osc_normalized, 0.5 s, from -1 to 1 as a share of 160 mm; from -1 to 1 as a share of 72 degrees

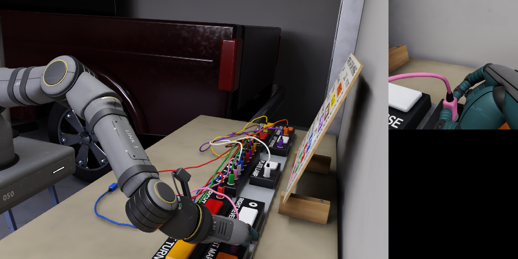R 673 23 47, 2 73 -69, 100 1 4, 6, tips 17 26 90, 16 50 93, 6 37 54. Base. Camera 773 -548 432, -32 90 -29, 94 35 6

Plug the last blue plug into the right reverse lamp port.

[-0.004, -0.219, 0.130, 0.000, 0.000, 0.000, 0.66, -0.014, -0.022, 0.001, -0.007, 0.038, -0.006, 0.000, -0.001, 0.031, 0.000, 0.000, 0.000]
